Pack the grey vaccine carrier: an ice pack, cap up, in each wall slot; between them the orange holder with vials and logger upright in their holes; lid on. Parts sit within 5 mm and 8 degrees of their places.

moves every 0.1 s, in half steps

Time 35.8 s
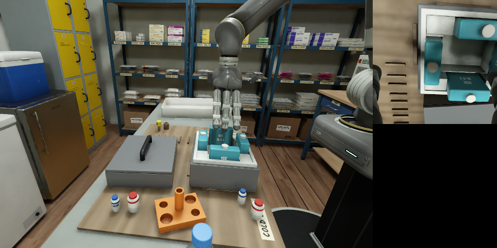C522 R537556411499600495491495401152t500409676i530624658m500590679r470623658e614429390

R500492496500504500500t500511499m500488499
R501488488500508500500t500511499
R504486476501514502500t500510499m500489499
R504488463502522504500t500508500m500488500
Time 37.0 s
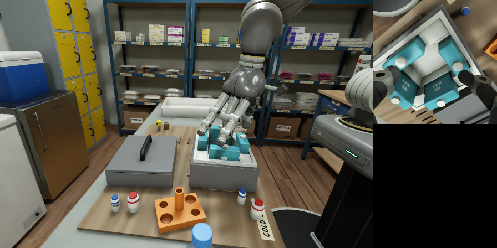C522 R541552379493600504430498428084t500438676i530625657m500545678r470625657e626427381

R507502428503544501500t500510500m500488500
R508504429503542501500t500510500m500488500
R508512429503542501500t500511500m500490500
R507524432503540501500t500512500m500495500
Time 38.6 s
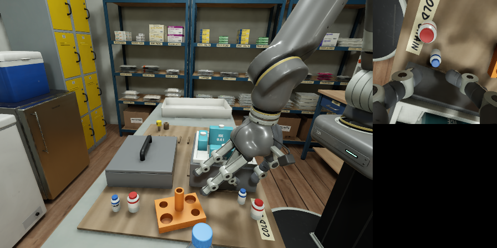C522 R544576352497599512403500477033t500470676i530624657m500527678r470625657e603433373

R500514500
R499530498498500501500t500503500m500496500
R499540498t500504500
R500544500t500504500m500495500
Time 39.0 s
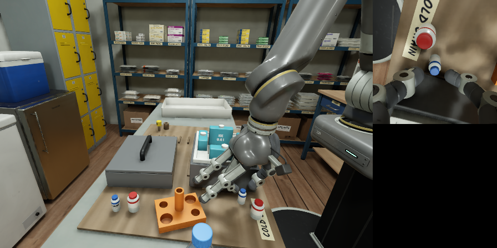C522 R544582352497599512403500477029t500472676i530624657m500525678r470624658e598435372

R500538500t500504500m500495500
R500526500t500504500m500496500
R501512502t500504500m500495500
Rt500504500m500495500
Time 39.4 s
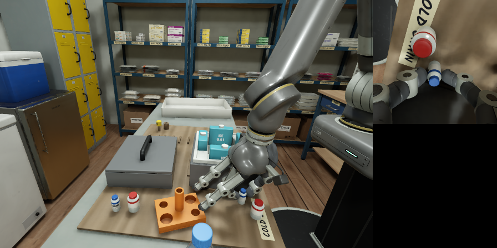C522 R544588352497599511403500477019t500477676i530624657m500519678r470624658e593437370

Rt500504500m500495500
Rt500501500m500497499
Rt500504498i500496504m500492496r500498501
R500496500t500508497i500493506m500487494r500494505
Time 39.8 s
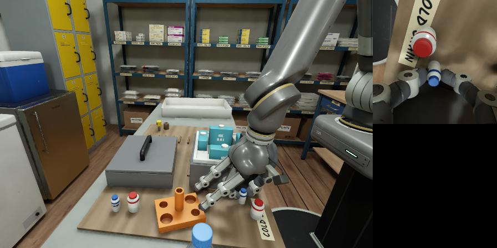C522 R544588352497599511403500477017t500478676i530624658m500517678r470623659e594437370

R499482498t500509497i500493506m500487495r500491507
R496462497t500509497i500492506m500487495r500493505
R484434494500498500500i500492506r500495503
R467418487500494500500i500492506r500499501
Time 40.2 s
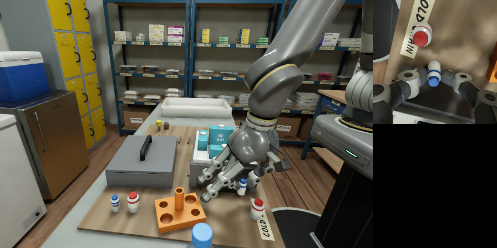C522 R542580351497599511403500476015t500478675i530614666m500517677r470607671e599434372

R439426474500488500500i500492505r500501499
R412446465502484499500i500492505
R399472460502480499500
R399498460500480500500i500493504
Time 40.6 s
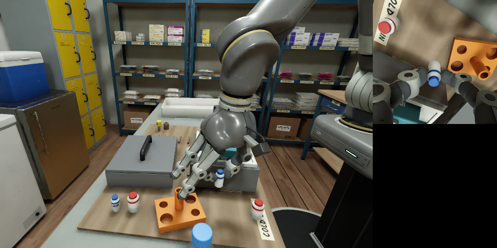C522 R522567343495599511407500463015t500478675i530604672m500517677r470603673e595436372

R417532466500484500500
R441558475500490500500
R470560488501494502500
R489546496i500498501
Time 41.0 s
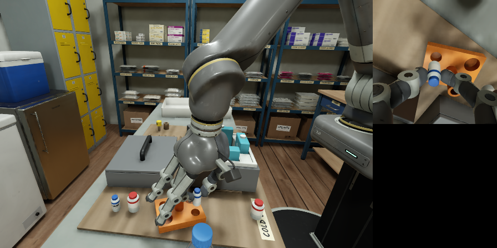C522 R511577338496599512410501457015t500478675i530600674m500517677r470603674e581446368

R500524500
hold
hold
hold
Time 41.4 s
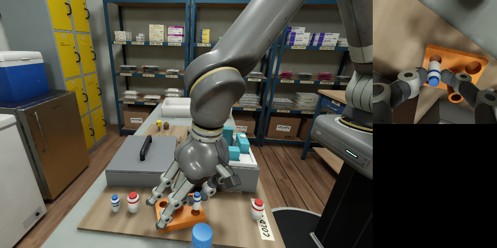C522 R511580338495599512410500456015t500478675i530599675m500517677r470602674e579447367

R497510499497500499500
R496518497496500497500
R496522497496500497500
R501522497t500507498i500499500m500490497r500504497
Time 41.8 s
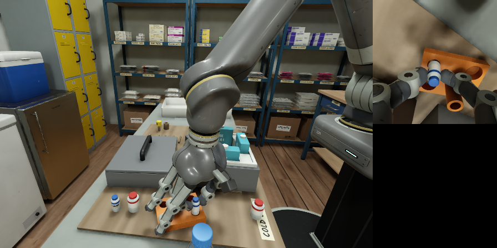C522 R510583338496599510410501456015t500478675i530599675m500517677r470602674e577449368

R502522499t500502499m500497499r500502499
R501520502t500499500i500501500m500501500r500501500
R501514502t500498500i500501500
R500504500t500499500
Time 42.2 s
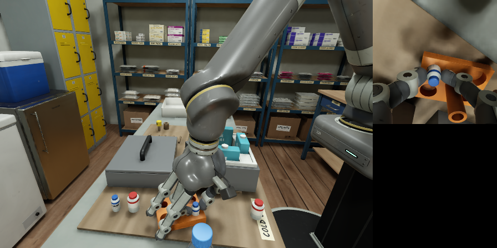C522 R510587338496599509410501456018t500477676i530599675m500518677r470602674e575450367

Rr500499500
Ri500504497m500502500r500504498
Rr500505497
Rt500495500i500510494m500508500r500508495
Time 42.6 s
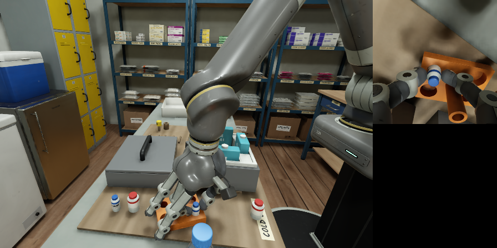C522 R510587338496599509410501456020t500476676i530602673m500519677r470606672e575450367

R500498500t500494500i500514491m500509501r500513491
R500488500t500496500i500515490m500509501
R500472500t500499500i500513490m500504501r500509493
R503454501t500494500i500510492m500506500r500506495
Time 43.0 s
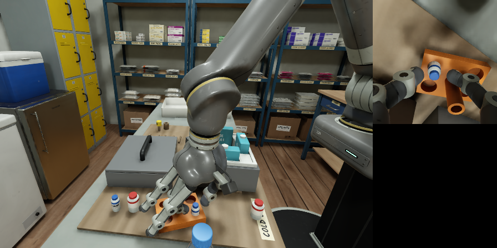C522 R510584338496599509410500456033t500472676i530617663m500528678r470617664e577449368

R505440502i500507495m500504500
R529436504499504498500r500505496
R567438506496512497500r500505496
R599450508492516497500r500504496
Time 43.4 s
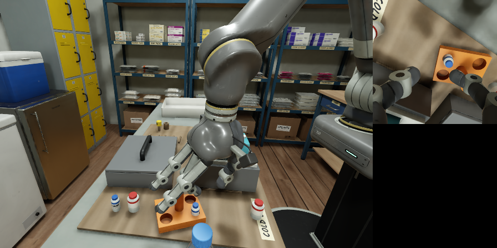C522 R521569339497600507408500462042t500466676i530624657m500532678r470623659e588440371

R618470510492518497500
R619494512491520495500r500503497
R612516511491518495500r500503497
R586532508494514496500
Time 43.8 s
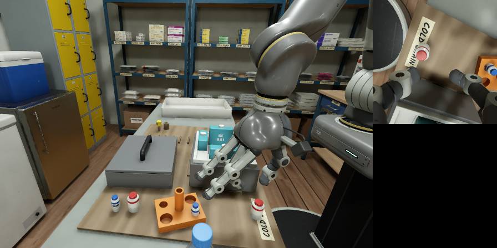C522 R544569341499600501404499473042t500466676i530624657m500532678r470621660e607431374

R548542504r500505496
R518534500499502498500
R504516500r500503497
Ri500500499
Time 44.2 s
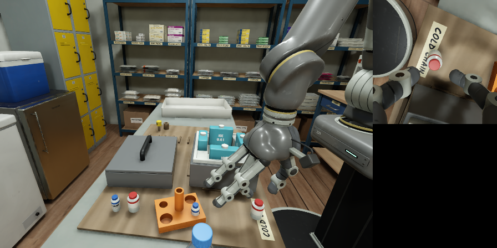C522 R550575341500600500403500477042t500466676i530624657m500532678r470625657e606431374

hold
Ri500501499
R500508500
R500522500
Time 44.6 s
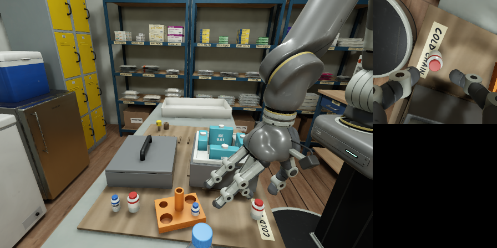C522 R550577341500600500403500476042t500466676i530625656m500532678r470625657e606432374

R500536500499500498500t500505500m500495500
R500544500
R500540500t500505500m500495500
R500532500t500505500m500495500
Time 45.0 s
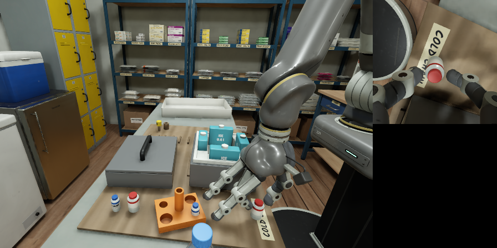C522 R550585341501600500403501477032t500471676i530625657m500527678r470625657e598435372

R500520500t500505500m500495500
Rt500505500m500495500
Rt500505500m500495500
Rt500502500i500499501m500496499r500499501
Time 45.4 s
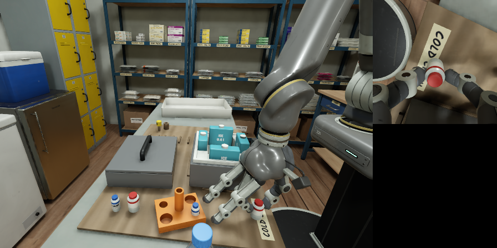C522 R550587341501600500403500477025t500475676i530625657m500523679r470625657e596436372

Rt500505498i500495505m500490496r500495505
Rt500509497i500493506m500484494r500493506
R500490500t500510496i500493506r500493506
R497470499t500511496i500492506m500484494r500492506
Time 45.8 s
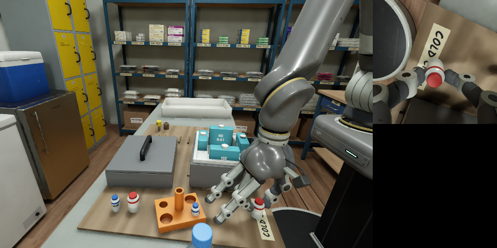C522 R550586341501600500403501476023t500475676i530618663m500522678r470618663e597436372

R479448503500502500500i500492506r500492506
R450432511500506500500i500492506r500492506
R419432517500508500500i500492505r500492505
R399446520502508499500i500492505r500493504
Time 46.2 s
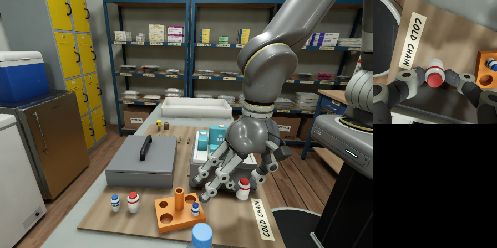C522 R540573343500600499402500480023t500476675i530609669m500522678r470609669e601433375

R386464521502510499500e449522513
R382476523500512500500i500494503r500494503
R395498521501510502500r500494503
R418534515501506502500i500496502r500494503
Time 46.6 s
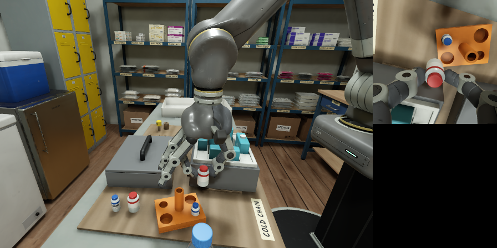C522 R515568348501600500401501488023t500476675i530601674m500522678r470601673e588440377

R447556510501504502500i500496502r500495502
R474554506499502503500i500496502r500495502
R496536500
R502516499
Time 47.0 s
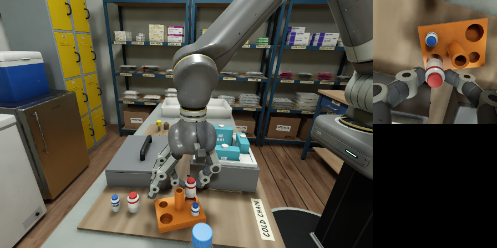C522 R507578349501600500401501490023t500476675i530597676m500522678r470595676e578446376

Ri500498501
hold
hold
R501510502
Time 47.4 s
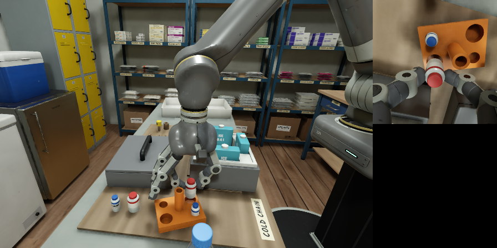C522 R508579349500600500401500490023t500476675i530596676m500522678r470595676e579446376

R501520502497502499500
R500524500
R500522500t500508498m500488496
R502522499t500503499m500496499
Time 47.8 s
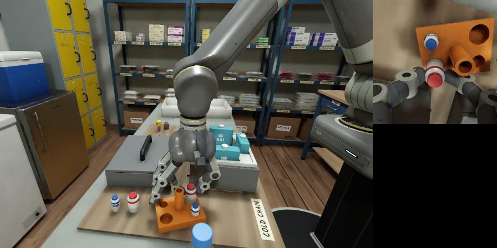C522 R508584349500600499400500491023t500475676i530595676m500522678r470595676e576448377

R502522499t500499500m500501500
R500512500t500499500m500501500
R500504500
R500500500
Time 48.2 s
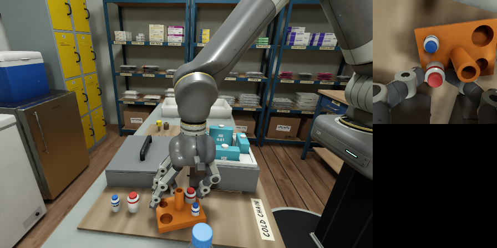C522 R508587349500600499400500491027t500474676i530595676m500524678r470595676e574450376

hold
Rt500496500m500503500
R500498500t500493500i500514492m500507500r500514493
R500496500i500517490r500520489
R500482500i500518489m500503500r500522486
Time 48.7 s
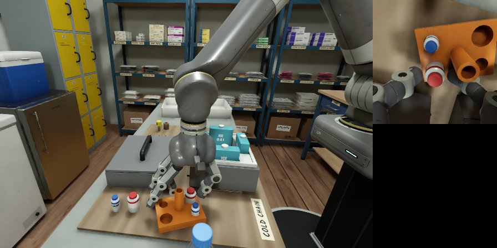C522 R508586349500600499400500491037t500469676i530606671m500529678r470607670e575449376

R500466500t500499500i500516489r500515489
R500450500i500512491r500510492
R498440501t500503500i500508493m500498500r500507494
R494422501500496500500i500503497m500495499r500503498
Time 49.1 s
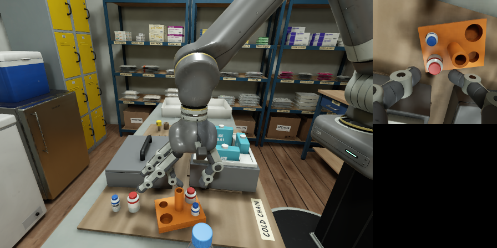C522 R508578349500600499400500491039t500468676i530622660m500530678r470622659e580445377

R486410498500490500500t500502500i500502498m500498500r500502498
R460424495500476500500t500504499i500502498m500494498r500499501
R432456493501460497500t500500501i500505496m500501500r500501499
R406496489501444497500t500499500
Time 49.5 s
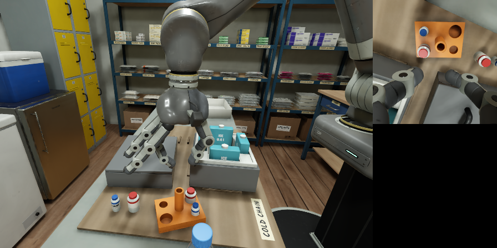C522 R499560348500600499404500472030t500471676i530621660m500525677r470624658e581444378

R392524487502436499500t500499500
R389538486501434502500i500501499
R390544488501434502500
R397546489501438502500
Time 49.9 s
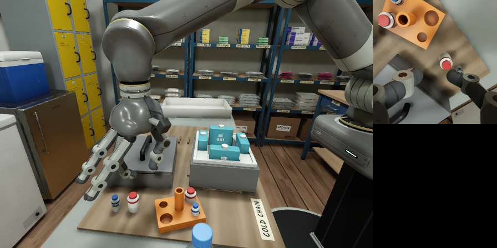C522 R475566346501600500429501429034t500470676i530625657m500528678r470625657e561463377

R409548490499444503500
R435542494500460504500
R463534496500478504500
R485520496
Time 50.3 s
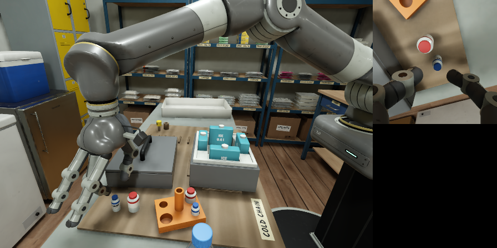C522 R460575344501600500455500411034t500470676i530625657m500528678r470625657e551481374

R496508500501498502500
hold
hold
R497514499
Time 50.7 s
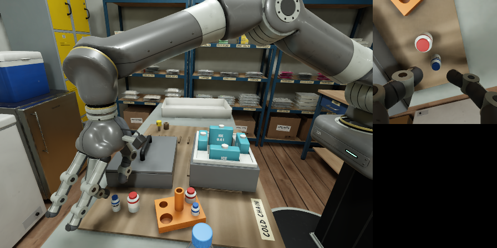C522 R460576344500600500455500410034t500470676i530625657m500528678r470625657e550481374

R496530500t500504500m500497500
R496542500m500496500
R497544499t500504500m500496500
R500538500498500501500t500504500m500496500
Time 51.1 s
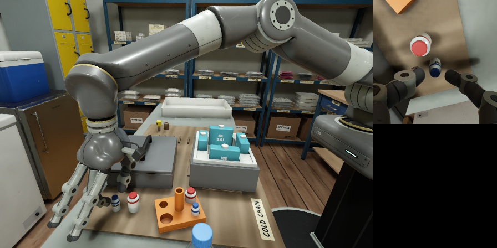C522 R459584344500600500455500411027t500474676i530625657m500524678r470625657e548486373

R500526500t500504500m500496500
R500512500t500504500m500496500
R500504500t500504500m500496500
Rt500504500m500496500
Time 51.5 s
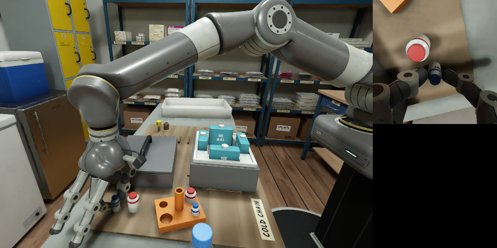C522 R459588344500600500455500411019t500478676i530625657m500520678r470625657e548487374

Rt500499500m500501500
Rt500502499i500498502m500495498r500498502
R500496500t500506498i500494505m500489496r500493506
R500482500t500509497i500493506m500486495r500493506
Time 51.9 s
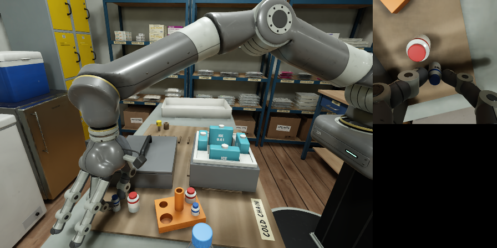C522 R459588344500600500455500411016t500479675i530623659m500518677r470623659e548487374

R500464500i500492506r500492506
R504436500t500509497i500492506r500492506
R511416499i500492506r500492506
R531422501i500492505r500492505
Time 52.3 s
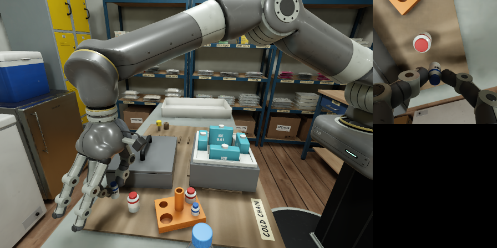C522 R460575344499600500455499411015t500479675i530613667m500518677r470613667e551480374

R554448501502498499500i500492505m500487495r500492505e537430522
R574484502502496499500i500492505r500492505e544430528
R589516502i500492505r500492505
R594536502499498498500i500493504r500492504
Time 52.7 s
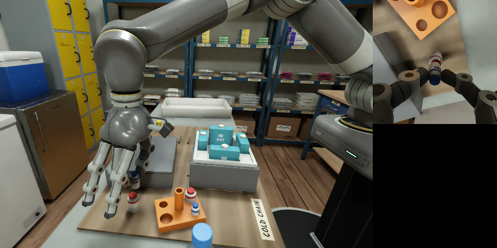C522 R476570344499600500457500410015t500480675i530603673m500518677r470603673e561464379

R583542502499496498500
R560542500
R534534501i500498500r500497501
R515520499
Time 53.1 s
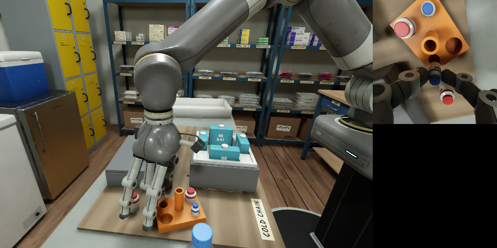C522 R489579344499600500459500409015t500480675i530598675m500518677r470597675e566458381

R504506500i500498501r500498501
Ri500497501
hold
hold
